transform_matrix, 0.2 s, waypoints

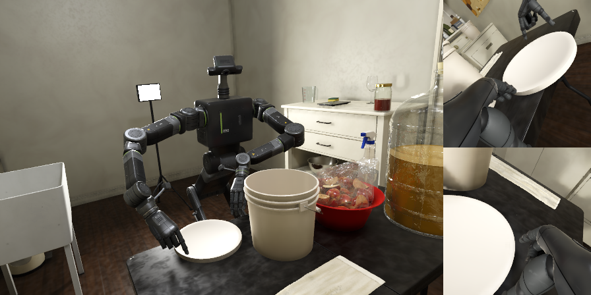R 506 -510 45, -5 25 -97, 97 23 1, 72, tips 16 -12 123, 16 105 124, 6 44 75, -10 40 66, -21 39 60. L 398 -197 39, 18 -16 -97, -71 66 -24, 96, tips 15 13 123, 21 -106 124, 4 -103 125, -13 -106 122, -28 -104 102. Camera 1332 -743 595, -85 46 -25, 49 87 -8
right matrix: -0.223 0.974 -0.050 0.506 0.941 0.228 0.251 -0.510 0.256 0.009 -0.967 0.045; gripper: 0.072; thumb: 0.016 -0.012 0.123; index: 0.016 0.105 0.124; middle: 0.006 0.044 0.075; ring: -0.010 0.040 0.066; little: -0.021 0.039 0.060
left matrix: -0.680 -0.711 0.180 0.398 -0.733 0.660 -0.164 -0.197 -0.002 -0.244 -0.970 0.039; gripper: 0.096; thumb: 0.015 0.013 0.123; index: 0.021 -0.106 0.124; middle: 0.004 -0.103 0.125; ring: -0.013 -0.106 0.122; little: -0.028 -0.104 0.102

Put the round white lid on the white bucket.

right matrix: -0.223 0.974 -0.049 0.506 0.941 0.228 0.249 -0.510 0.254 0.009 -0.967 0.045; index: 0.015 0.105 0.124; ring: -0.010 0.040 0.067
left matrix: -0.680 -0.711 0.180 0.398 -0.733 0.660 -0.164 -0.197 -0.002 -0.243 -0.970 0.039; gripper: 0.076; index: 0.016 -0.106 0.124; middle: 0.005 -0.048 0.094; ring: -0.011 -0.048 0.097; little: -0.024 -0.058 0.100
